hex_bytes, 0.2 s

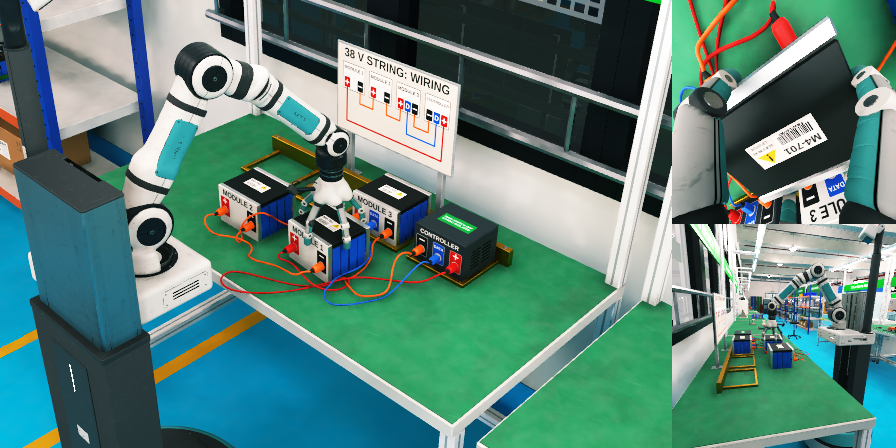R -3 1292 1971, 1 100 -1, 73 0 68, 145, tips 0 -82 149, 92 -18 143, 39 71 147, -39 68 148, -80 -24 147. Base. Camera 1394, 0 54 84, 100 -1 0

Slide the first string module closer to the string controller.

6F47E47E77ED80A7EE2F78008008008008008008008008008008008008008008007F5802803
